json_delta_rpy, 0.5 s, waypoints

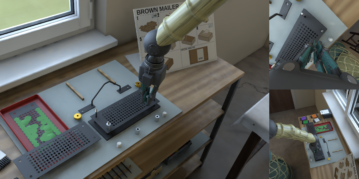R 617 -281 96, 0 0 -100, -99 -14 0, 9. Base. Camera 283 406 798, 37 -65 -66, -82 -57 9

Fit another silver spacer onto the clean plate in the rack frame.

{"arm": {"position": {"x": 63.6, "y": -67.0, "z": 12.4}, "rotation": {"roll": -0.2, "pitch": 0.0, "yaw": -0.1}, "grip": 0.06}, "base": {"forward": -0.1, "left": 0.0, "turn_left": 0.0}}
